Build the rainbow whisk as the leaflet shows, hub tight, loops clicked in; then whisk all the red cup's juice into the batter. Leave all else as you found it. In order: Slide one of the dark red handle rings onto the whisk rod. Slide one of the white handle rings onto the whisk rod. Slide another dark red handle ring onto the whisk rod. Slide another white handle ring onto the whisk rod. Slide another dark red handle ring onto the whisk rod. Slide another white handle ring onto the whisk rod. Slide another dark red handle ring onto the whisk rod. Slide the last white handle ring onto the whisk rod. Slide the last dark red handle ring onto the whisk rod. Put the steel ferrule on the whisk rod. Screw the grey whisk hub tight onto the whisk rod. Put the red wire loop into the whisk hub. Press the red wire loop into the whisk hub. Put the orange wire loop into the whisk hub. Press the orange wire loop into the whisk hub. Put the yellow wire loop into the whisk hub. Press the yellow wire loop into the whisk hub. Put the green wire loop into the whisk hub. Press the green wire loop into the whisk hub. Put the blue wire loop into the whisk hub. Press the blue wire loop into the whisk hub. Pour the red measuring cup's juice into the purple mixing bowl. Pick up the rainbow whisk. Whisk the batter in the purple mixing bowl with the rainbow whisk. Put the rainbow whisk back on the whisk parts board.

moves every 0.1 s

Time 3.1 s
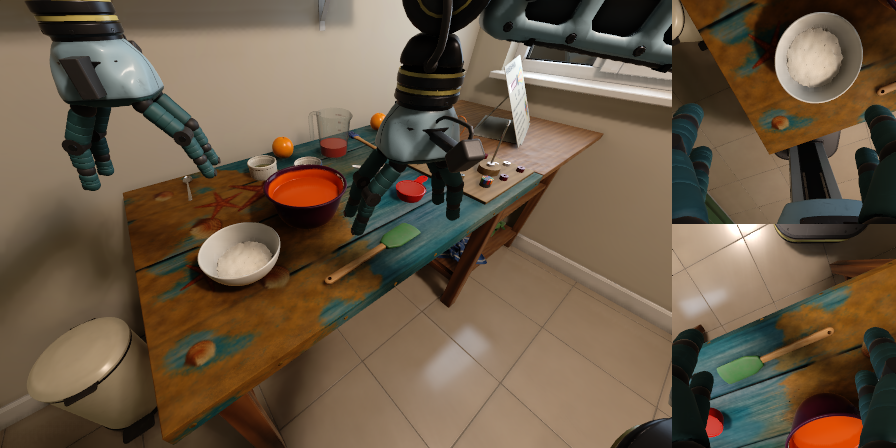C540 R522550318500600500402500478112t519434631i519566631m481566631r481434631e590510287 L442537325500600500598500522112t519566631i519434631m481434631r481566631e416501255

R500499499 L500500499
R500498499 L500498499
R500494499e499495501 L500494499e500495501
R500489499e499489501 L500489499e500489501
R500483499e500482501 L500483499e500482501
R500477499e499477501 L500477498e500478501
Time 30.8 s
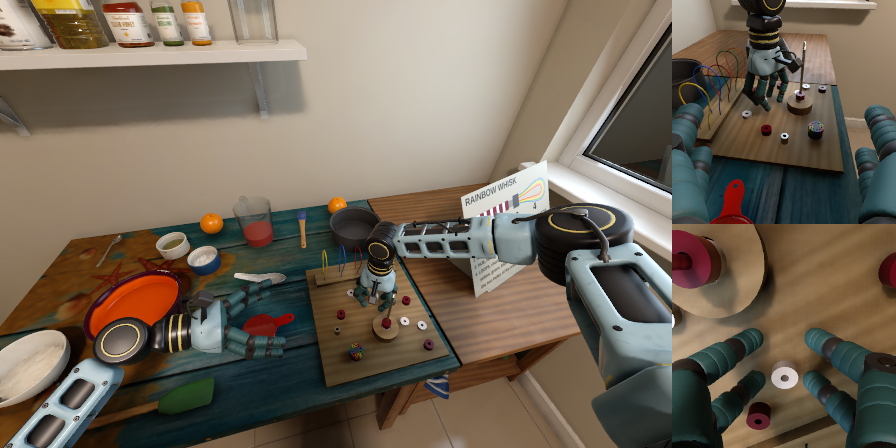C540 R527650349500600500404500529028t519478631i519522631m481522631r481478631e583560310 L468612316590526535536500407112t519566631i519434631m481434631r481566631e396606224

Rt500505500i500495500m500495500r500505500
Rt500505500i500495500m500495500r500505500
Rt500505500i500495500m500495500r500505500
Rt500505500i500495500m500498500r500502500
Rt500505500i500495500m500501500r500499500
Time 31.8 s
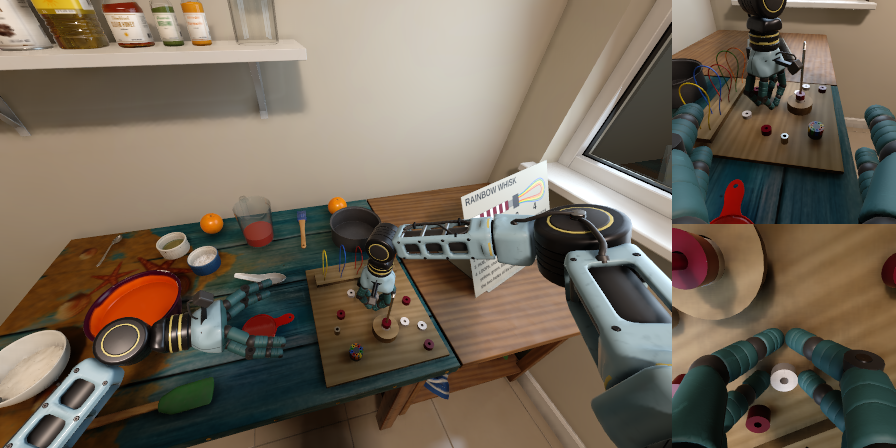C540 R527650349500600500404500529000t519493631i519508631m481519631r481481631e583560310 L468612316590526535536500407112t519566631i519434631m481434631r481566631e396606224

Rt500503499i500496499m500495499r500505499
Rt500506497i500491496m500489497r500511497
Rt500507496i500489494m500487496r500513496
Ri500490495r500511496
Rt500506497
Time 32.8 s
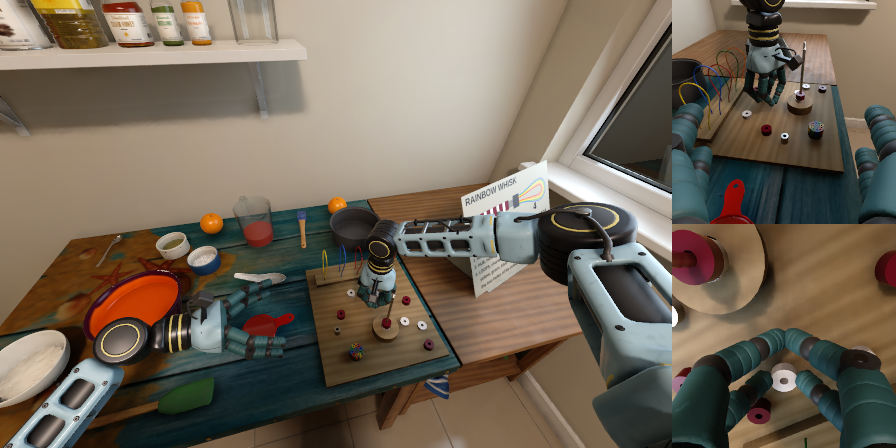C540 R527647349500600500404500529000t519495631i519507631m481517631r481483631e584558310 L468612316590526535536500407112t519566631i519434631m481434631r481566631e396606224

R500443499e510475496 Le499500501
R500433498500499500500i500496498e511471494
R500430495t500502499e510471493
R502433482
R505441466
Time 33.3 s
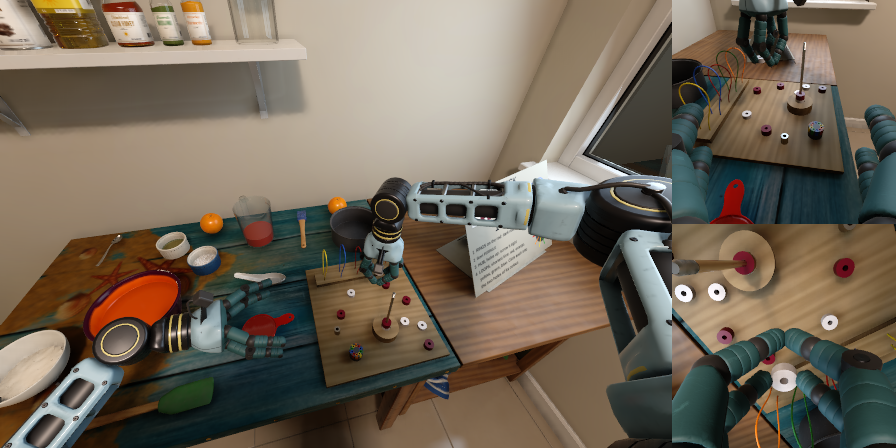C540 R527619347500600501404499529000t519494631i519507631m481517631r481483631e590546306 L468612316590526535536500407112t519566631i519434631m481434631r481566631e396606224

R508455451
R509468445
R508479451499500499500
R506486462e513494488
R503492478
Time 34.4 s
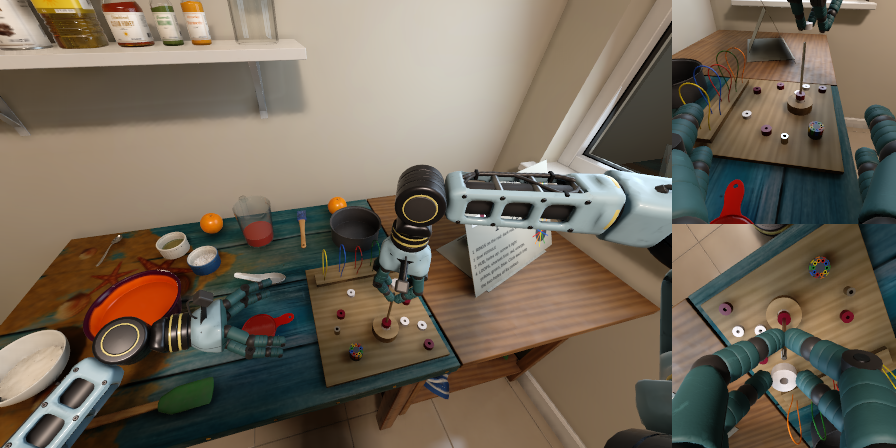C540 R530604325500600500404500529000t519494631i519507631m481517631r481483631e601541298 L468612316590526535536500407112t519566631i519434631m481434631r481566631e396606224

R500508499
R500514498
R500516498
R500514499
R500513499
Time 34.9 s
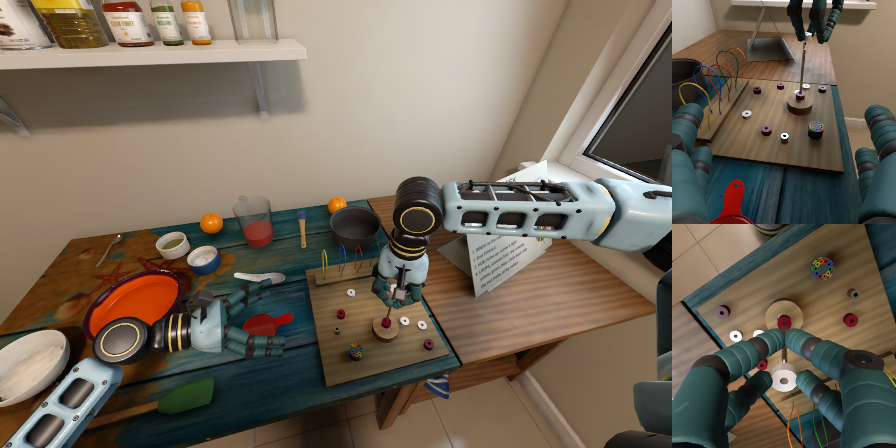C540 R530609325500600500404500529000t519494631i519507630m481517631r481483631e601543298 L468612316590526535536500407112t519566631i519434631m481434631r481566631e396606224

R500514499501500500500
R500521498505500499500
R500530498509500498500
R500538497516501495500
R500543496521501494500e488508511
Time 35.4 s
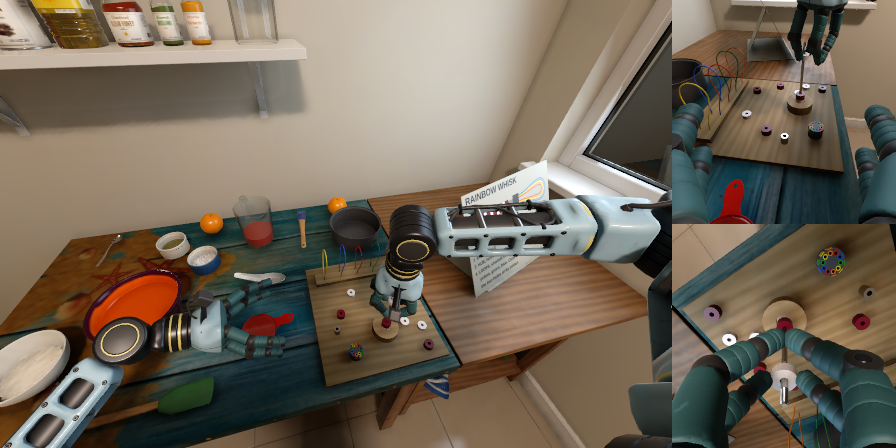C540 R530620325504599510404501529000t519494631i519508630m481517631r481483631e600547300 L468612316590526535536500407112t519566631i519434631m481434631r481566631e396606224

R499545496518500495500
R499544497512499498500
R499539498
R500531499502500500500
R500518499
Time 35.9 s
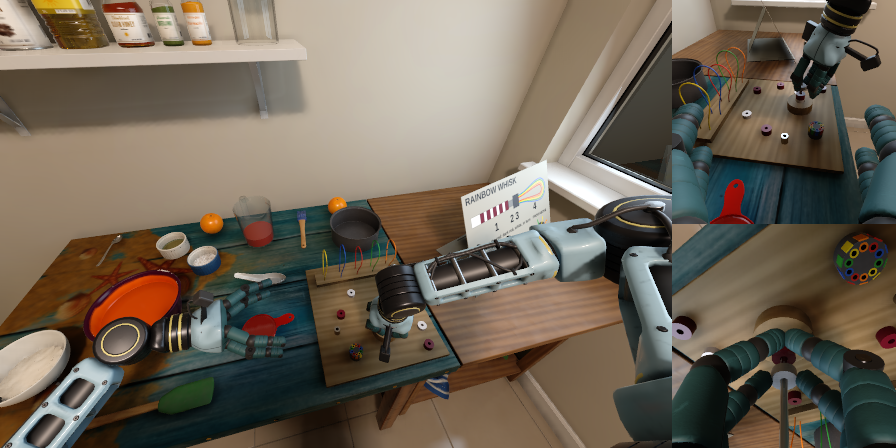C540 R530638324508596526404500529000t519494631i519508630m481517631r481483631e594553305 L468612316590526535536500407112t519566631i519434631m481434631r481566631e396606224

R501508498
hold
hold
hold
R498496492499498500500t500501499m500494498r500506498
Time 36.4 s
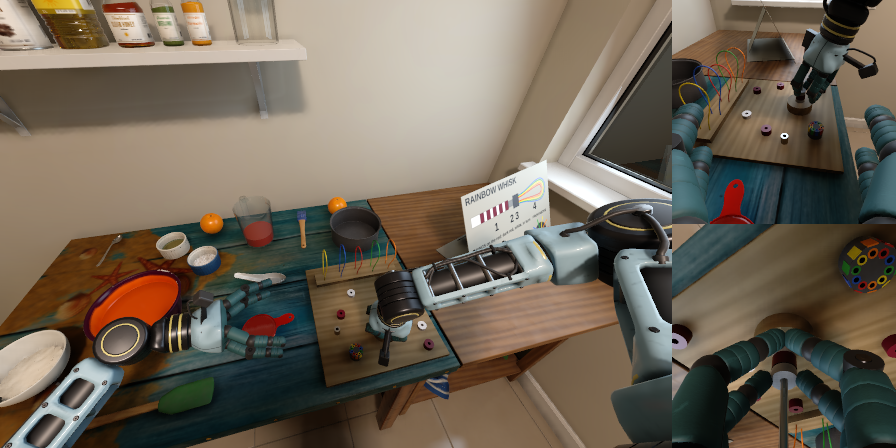C540 R530641324508596526404500529000t519494631i519508630m481517631r481483631e594554305 L468612316590526535536500407112t519566631i519434631m481434631r481566631e396606224

R499492483497494501500t500496500i500502500m500498499r500502499
R509492477494488501500t500485501i500513501m500505500r500496500
R524496476491482502500t500479501i500520501m500510501r500490501
R541503482488478502500m500511501r500489501e548507458
R553509489487476501500m500507500e551512446
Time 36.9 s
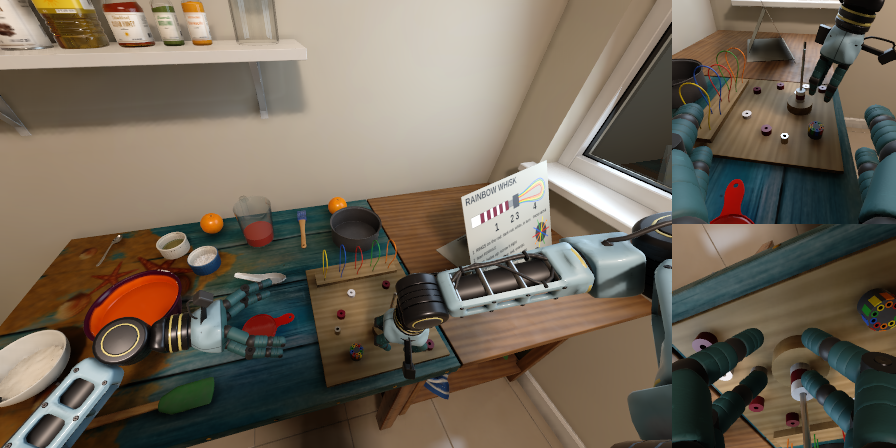C540 R537639316502598518400500510032t519475631i519523631m481523631r481477631e605554296 L468612316590526535536500407112t519566631i519434631m481434631r481566631e396606224

R557512495487477500500e542513447
R554513498488479499500i500501500
R539514499491483498500
R523515499494487498500t500501500
R510511499
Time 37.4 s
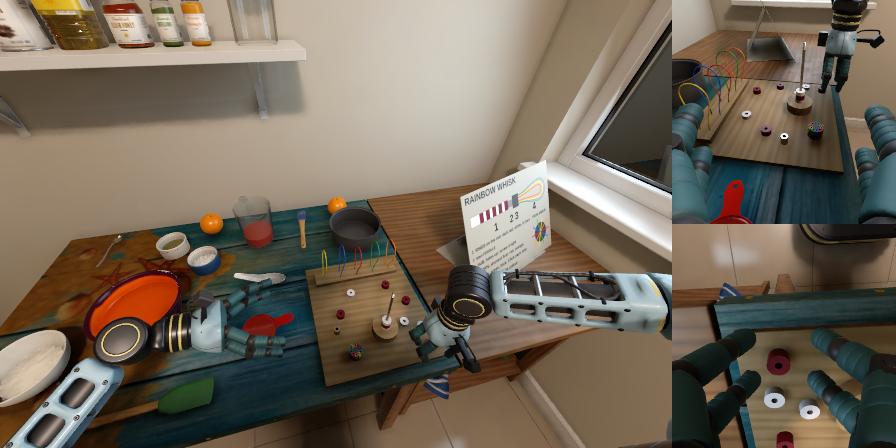C540 R556645314499600501402499480038t519472631i519527631m481527631r481473631e617558280 L468612316590526535536500407112t519566631i519434631m481434631r481566631e396606224

hold
hold
hold
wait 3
R499499500
hold
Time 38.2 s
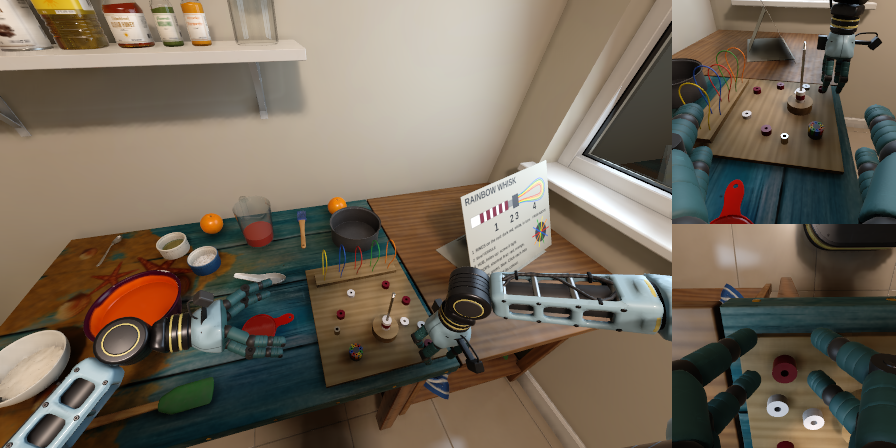C540 R557646314500600500403500478038t519473631i519527631m481527631r481473631e617558280 L468612316590526535536500407112t519566631i519434631m481434631r481566631e396606224

hold
hold
R499507499t500506500i500494500m500495500r500506500
R499513500
R500512500t500506500i500494500m500495500
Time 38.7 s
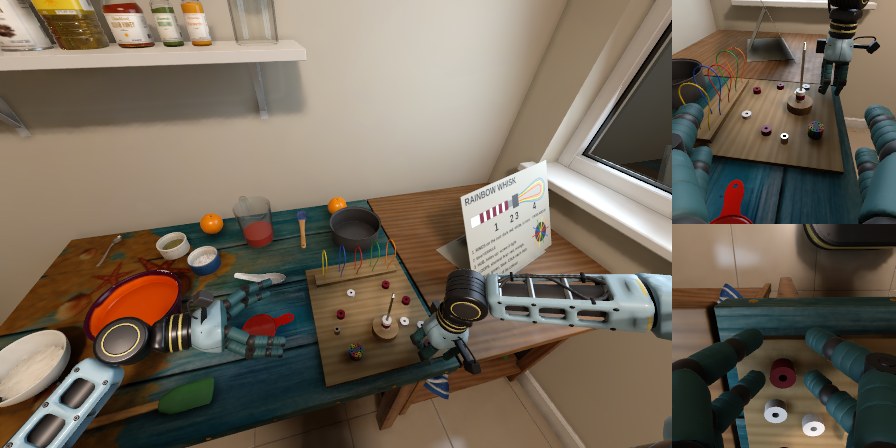C540 R557649315500600500403500478028t519478631i519523631m481523631r481478631e616558281 L468612316590526535536500407112t519566631i519434631m481434631r481566631e396606224

R500506500499500500500t500506500i500494500m500495500r500506500
R500501499t500506500i500494500m500495500r500506500
Rt500506500i500494500m500495500r500506500
Rt500506500i500494500m500495500r500506500
Rt500506500i500494500m500501500r500501500
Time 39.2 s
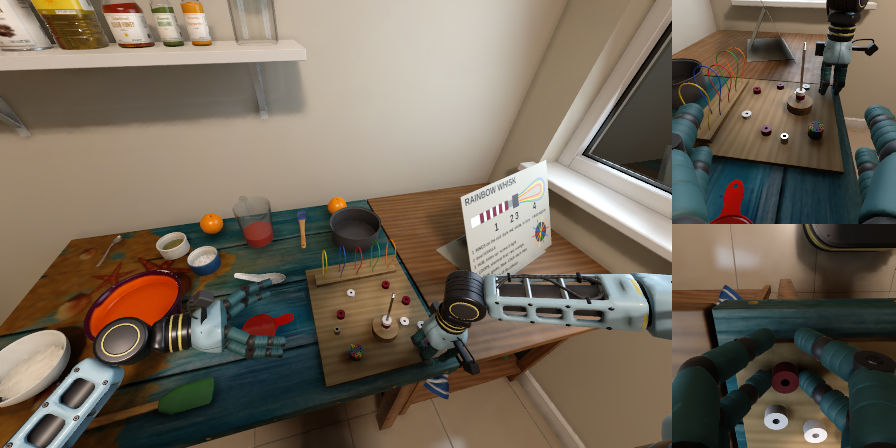C540 R557650315500600499403500477011t519487631i519514631m481518631r481483632e616558282 L468612316590526535536500407112t519566631i519434631m481434631r481566631e396606224

Rt500506500i500494500m500501500
Rt500506500i500494500r500500499
Rt500506500i500494500
Ri500494500
Rt500502498i500496498m500495498r500506498
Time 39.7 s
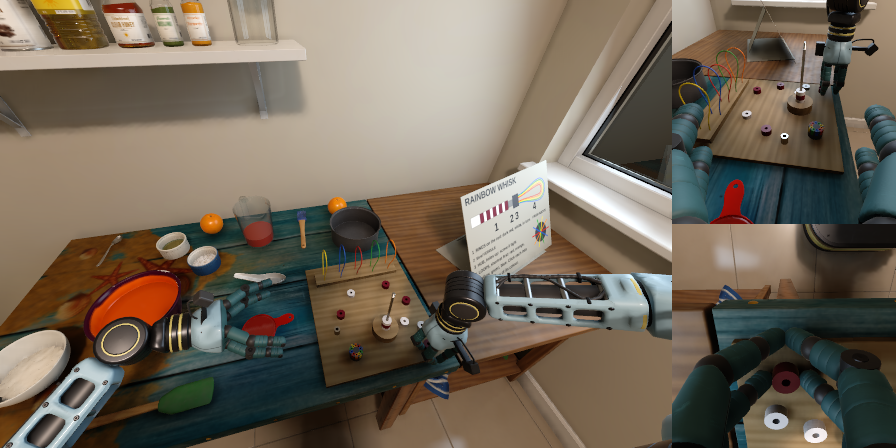C540 R557650315500600499403500477000t519494632i519508632m481520631r481483631e616558282 L468612316590526535536500407112t519566631i519434631m481434631r481566631e396606224

Rt500502498i500496497m500493498r500507498
Ri500496497m500494498
hold
hold
R500488499
R500475499501500500500
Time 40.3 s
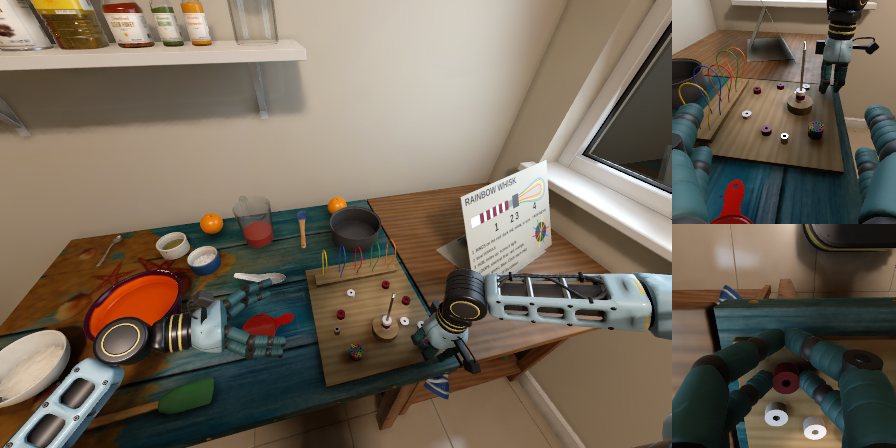C540 R557648315500600499403500477000t519494631i519507631m481519631r481484631e616558281 L468612316590526535536500407112t519566631i519434631m481434631r481566631e396606224

R500458499
R499445499
R495436501
R488434504
R474440509
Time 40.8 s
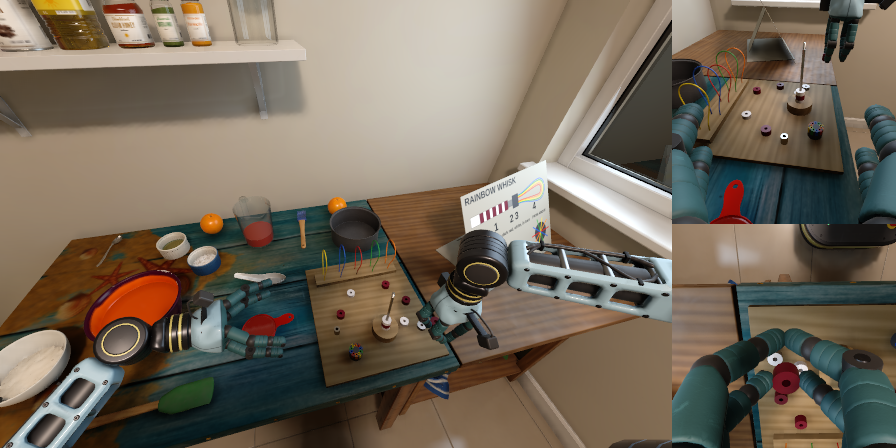C540 R555623316500600501403500478000t519494631i519507631m481519631r481484631e619555276 L468612316590526535536500407112t519566631i519434631m481434631r481566631e396606224

R460448515
R451456518e468475548
R450462518
R458471514
R469479509
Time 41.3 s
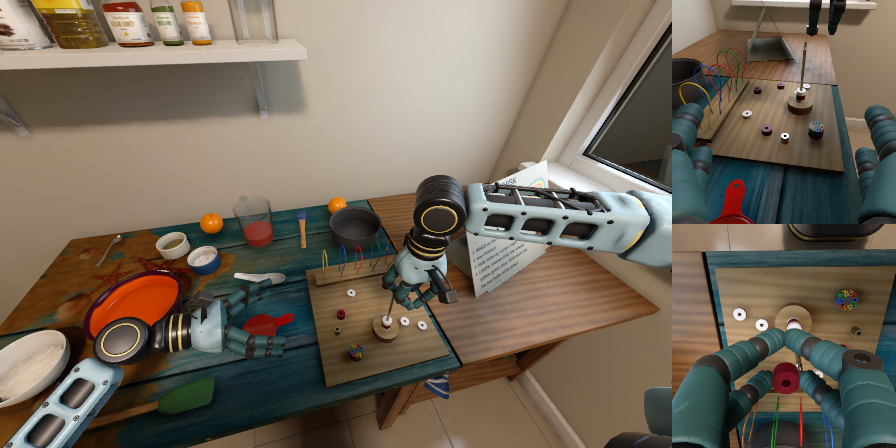C540 R536606323501600500403500478000t519494631i519507631m481519631r481484631e607546293 L469612316590526535536500407112t519566631i519434631m481434631r481566631e396606224

R483488504
R493494502
hold
hold
R500500499
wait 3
R501500499
hold
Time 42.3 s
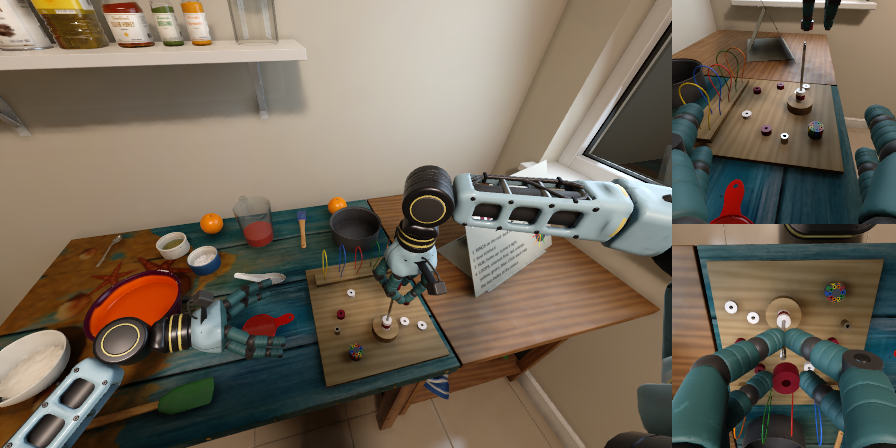C540 R533604325500600500403500478000t519494631i519507631m481519631r481484631e603544296 L468612316590526535536500407112t519566631i519434631m481434631r481566631e396606224

hold
hold
R501507499
R502514499
R502517499
R501514499
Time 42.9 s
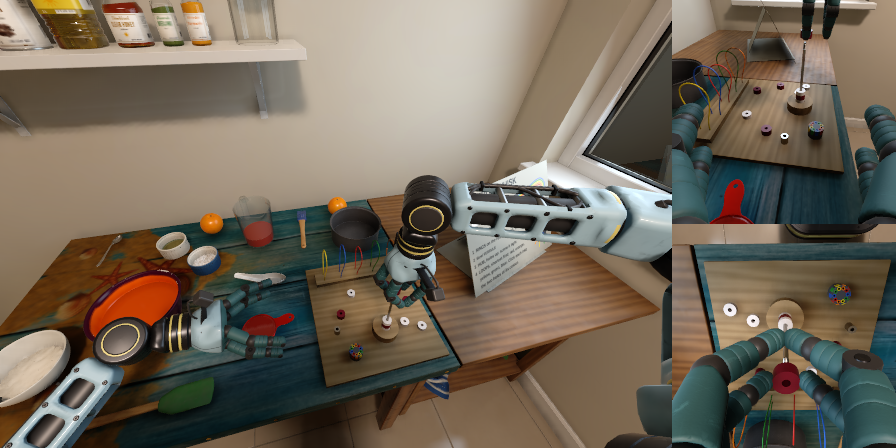C540 R533608325500600500403500477000t519494631i519507631m481519631r481484631e604546296 L468612316590526535536500407112t519566631i519434631m481434631r481566631e396606224

R500512499i500497499
R500512499501500500500
R500518499503499501500
R501526498506499501500
R502535498514500503500e509510493
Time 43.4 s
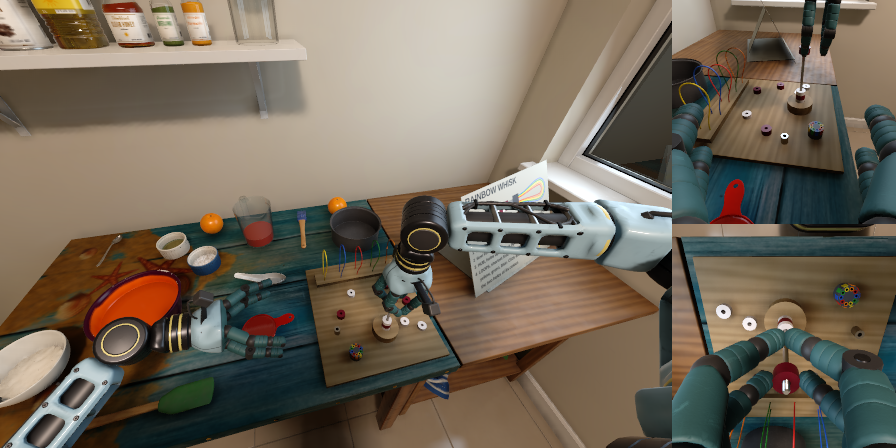C540 R533617325499600505403500477000t519494631i519507631m481519631r481484631e604548296 L468612316590526535536500407112t519566631i519434631m481434631r481566631e396606224

R502540497520500505500
R500542496519500505500
R499541496514500504500
R499537497508500502500
R500530498
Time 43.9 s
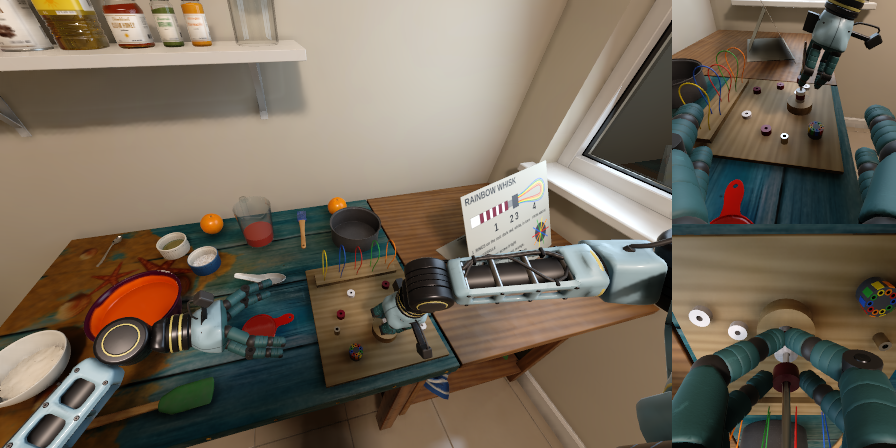C540 R533635325494596526403500477000t519494631i519507631m481519631r481484631e606555295 L468613316590526535536500407112t519566631i519434631m481434631r481566631e396606224

R500518499
R500507499501500501500
hold
hold
hold
hold
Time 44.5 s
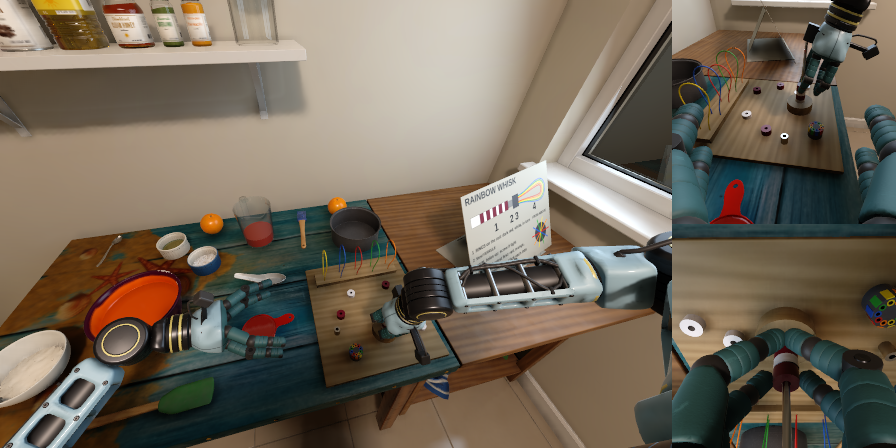C540 R533638324494596527403500477000t519494631i519507631m481519631r481484631e606557295 L468613316590526535536500407112t519566631i519434631m481434631r481566631e396606224

hold
hold
R500499500
hold
hold
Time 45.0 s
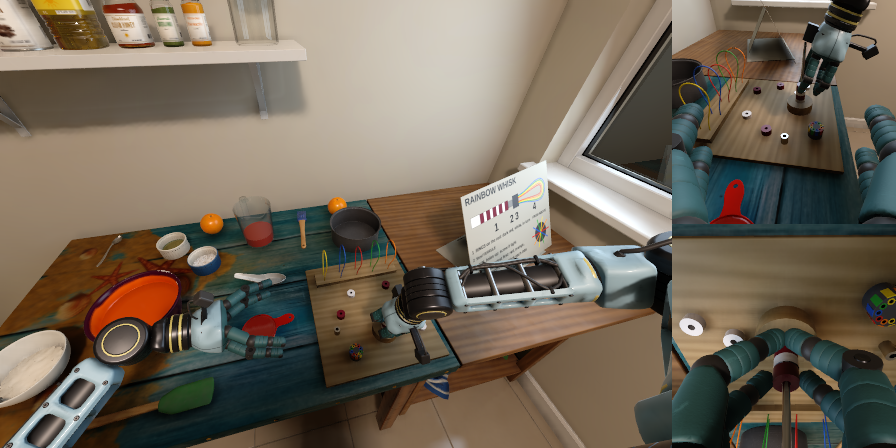C540 R533638325494596527403500477000t519494631i519507631m481519631r481484631e606557295 L468612316590526535536500407112t519566631i519434631m481434631r481566631e396606224

hold
R503495489498499499500
R509491480496497499500t500497500i500502499m500498499r500501499
R525496484491494497500t500487501i500512501m500504500r500494500
R542505496487492496500t500481500i500518500m500508500r500489500
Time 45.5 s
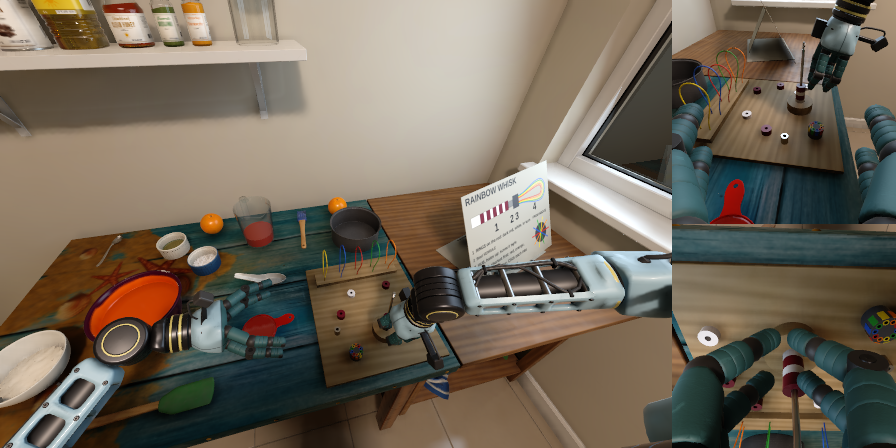C540 R539637320495598520404500473010t519487631i519513631m481519631r481483631e610556291 L468612316590526535536500407112t519566631i519434631m481434631r481566631e396606224

R553515511485491495500t500483500i500516501r500489501
R555520520485491495500i500510500
R543523519488492495500
R528521513491494496500e495500508
R513514506
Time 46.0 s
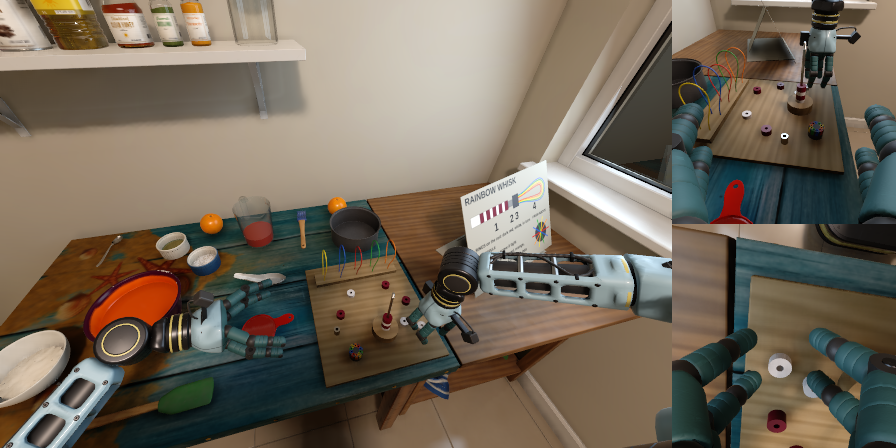C540 R557645326499600501408500462036t519473631i519526631m481526631r481474631e613557285 L468612316590526535536500407112t519566631i519434631m481434631r481566631e396606224

hold
hold
hold
hold
R498499500
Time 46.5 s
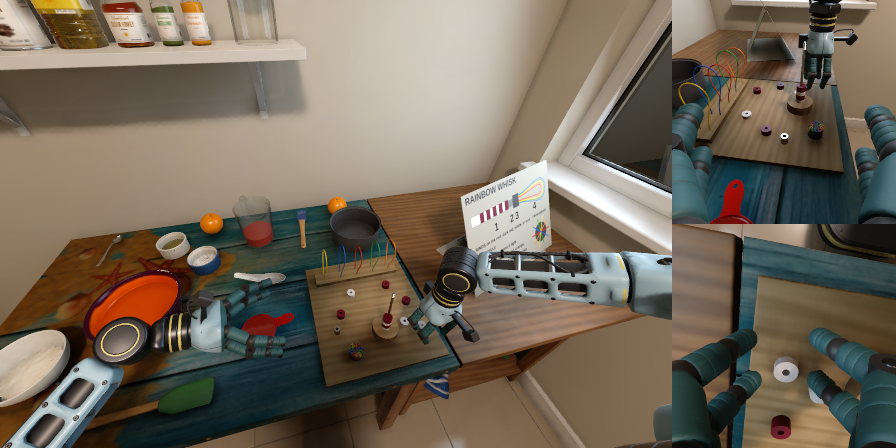C540 R558646326500600500408500461037t519473631i519526631m481526631r481474631e613556286 L468612316590526535536500407112t519566631i519434631m481434631r481566631e396606224

R497499501
hold
R499500500
hold
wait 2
R500507499t500505500i500495500m500496500r500506500
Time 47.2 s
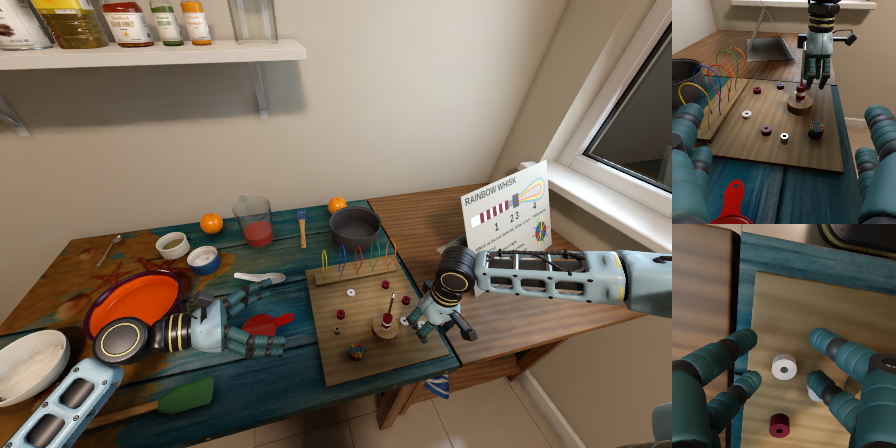C540 R557646327500600500408500461037t519473631i519526631m481526631r481474631e612556287 L468612316590526535536500407112t519566631i519434631m481434631r481566631e396606224

R500513499
R500512499500499500500t500505500i500495500m500496500
Rt500505500i500495500m500496500r500506500
Rt500505500i500495500m500496500r500505500
Rt500505500i500495500m500496500r500506500
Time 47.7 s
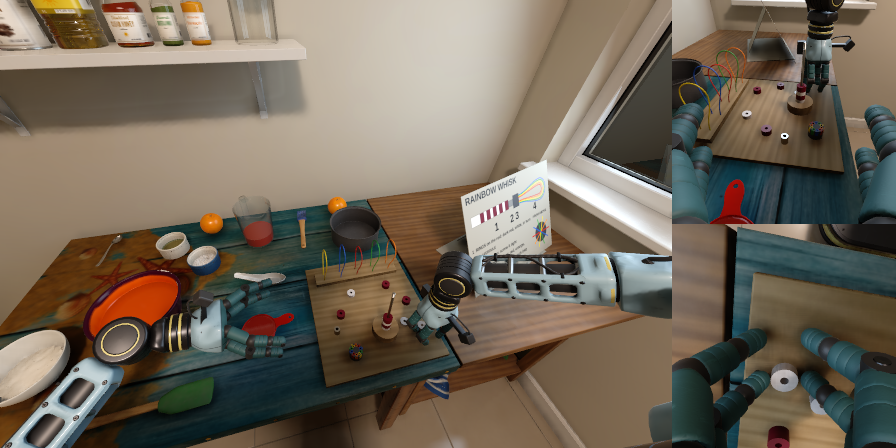C540 R557650327500600500408500460022t519481631i519519631m481520631r481482631e612557288 L468612316590526535536500407112t519566631i519434631m481434631r481566631e396606224

Rt500505500i500495500m500496500r500506500
Rt500505500i500495500m500496500r500506500
Rt500505500i500495500m500501500r500500499
Rt500505500i500495500r500500499
Rt500505500i500495500
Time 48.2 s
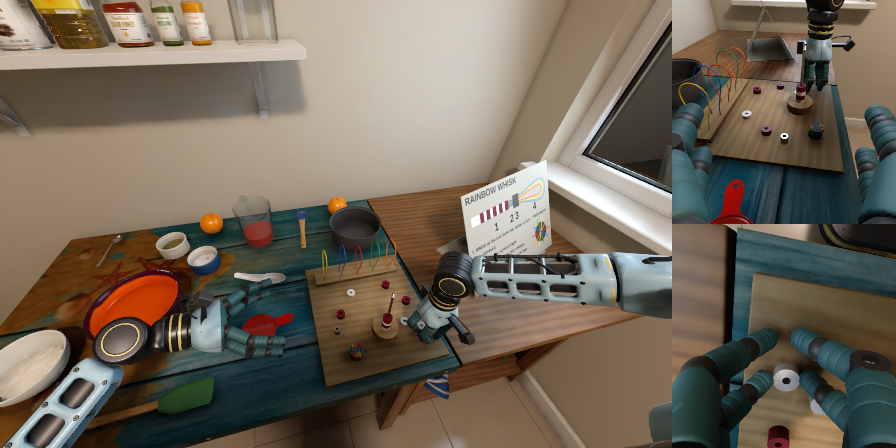C540 R557650327500600500408500460007t519489631i519512631m481520631r481484631e612557288 L468612316590526535536500407112t519566631i519434631m481434631r481566631e396606224

Rt500505500i500495500
Rt500505500i500495500
Rt500504500i500495500
Rt500502499i500496498m500495499r500505499
Rt500504497i500491495m500490497r500510496
